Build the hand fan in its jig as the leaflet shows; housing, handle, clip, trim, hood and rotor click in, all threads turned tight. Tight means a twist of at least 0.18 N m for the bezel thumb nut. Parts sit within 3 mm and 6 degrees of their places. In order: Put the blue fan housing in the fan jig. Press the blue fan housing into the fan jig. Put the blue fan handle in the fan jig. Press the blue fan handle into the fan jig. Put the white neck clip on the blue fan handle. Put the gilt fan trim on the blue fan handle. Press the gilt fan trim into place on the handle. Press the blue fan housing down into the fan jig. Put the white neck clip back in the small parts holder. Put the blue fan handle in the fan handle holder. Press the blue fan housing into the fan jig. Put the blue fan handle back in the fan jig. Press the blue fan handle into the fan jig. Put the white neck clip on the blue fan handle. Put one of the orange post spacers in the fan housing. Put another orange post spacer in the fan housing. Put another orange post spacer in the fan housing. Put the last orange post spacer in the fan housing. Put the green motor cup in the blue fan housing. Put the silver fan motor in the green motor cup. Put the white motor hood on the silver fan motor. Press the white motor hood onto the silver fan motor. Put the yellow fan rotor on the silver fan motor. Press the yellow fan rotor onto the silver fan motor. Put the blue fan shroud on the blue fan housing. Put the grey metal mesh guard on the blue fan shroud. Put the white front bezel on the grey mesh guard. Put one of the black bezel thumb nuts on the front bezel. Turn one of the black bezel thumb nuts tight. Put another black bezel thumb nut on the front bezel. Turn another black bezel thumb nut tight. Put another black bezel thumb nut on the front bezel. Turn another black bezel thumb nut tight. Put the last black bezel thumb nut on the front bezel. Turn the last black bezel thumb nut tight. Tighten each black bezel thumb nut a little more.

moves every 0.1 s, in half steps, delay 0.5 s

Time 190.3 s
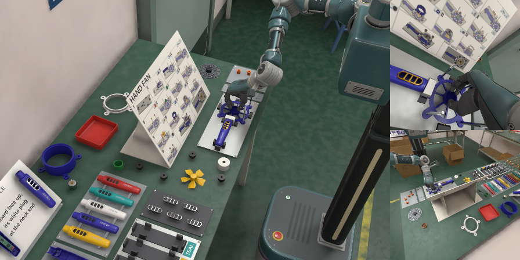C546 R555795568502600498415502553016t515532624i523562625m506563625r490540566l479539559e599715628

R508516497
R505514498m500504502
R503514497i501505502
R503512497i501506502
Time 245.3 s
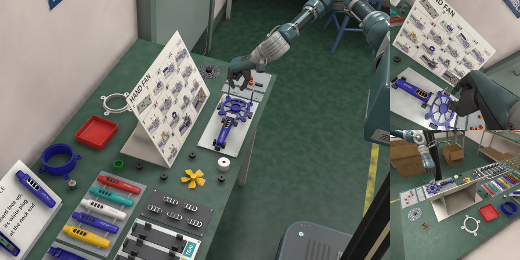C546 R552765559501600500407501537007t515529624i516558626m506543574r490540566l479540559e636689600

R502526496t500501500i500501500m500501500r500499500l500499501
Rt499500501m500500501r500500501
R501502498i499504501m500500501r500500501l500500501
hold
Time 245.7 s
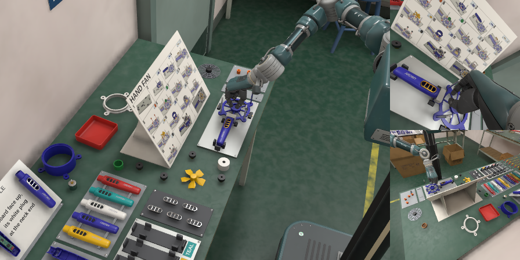C546 R552786559501600499407501537000t516535624i516556626m506543574r490540566l479540559e631699597

hold
R501498498
hold
hold
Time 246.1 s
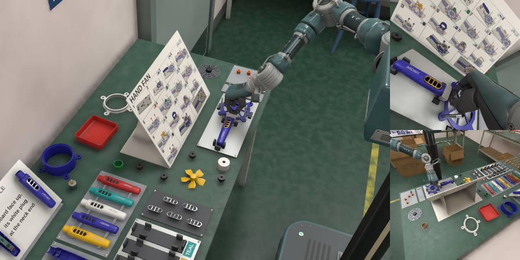C546 R552793558501600500407501537000t515538624i516555625m506544574r490540566l479539560e630703596

R501506498
R501514498
R501516498
R501512498
R501508498
R502510496
R502510496500498500500
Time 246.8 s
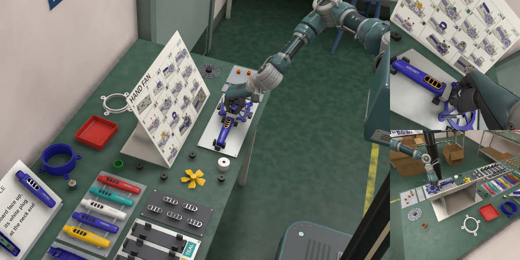C546 R552794559501600500407501537000t515537624i516556625m506544574r490540566l478539560e630703596

hold
Rt501500500i500501501
hold
hold
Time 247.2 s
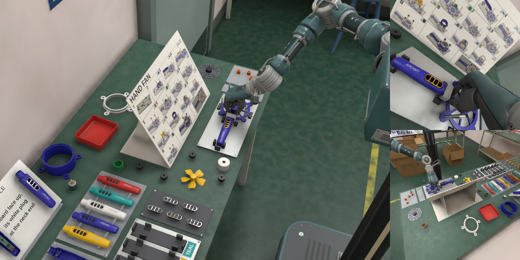C546 R552796559500600500407500537000t515537624i516556625m506544574r490540566l479539560e629705596

hold
R505512498t502501500i500503500
R505516498
Ri499503501
Ri499503501
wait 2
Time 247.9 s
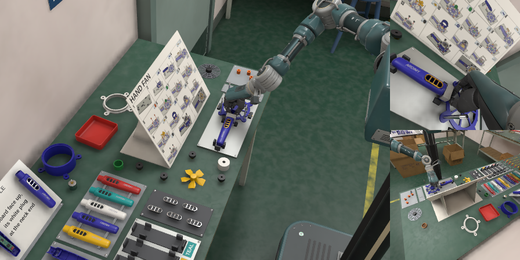C546 R552796559500600500407500537000t514537624i516555625m506544574r490540566l478539560e629705596

R505518498
R505520498i499504501
R505522498
Rt503501500
hold
Ri499504501
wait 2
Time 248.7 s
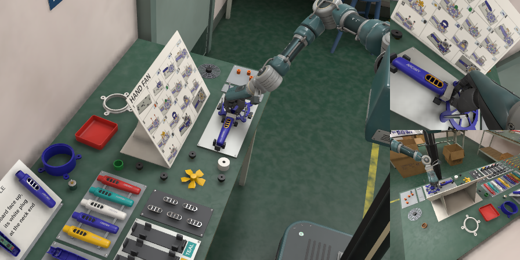C546 R552796559500600500407500537000t514537624i516556625m506544574r490540566l479539560e629705596

R505524498t503501501
R505526498i499505502
R505528498t504501501
Rt502500500i499502500
hold
hold
Ri500502500
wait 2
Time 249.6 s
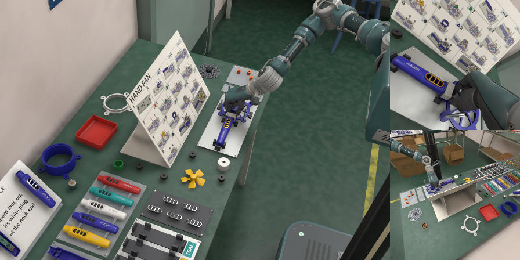C546 R552796559500600499407500536000t515537625i516557626m506544574r490540566l478539560e630706596

R505526498i500501501
R505528498i500500501
Rt502501499
Rt502501499
Ri500501500
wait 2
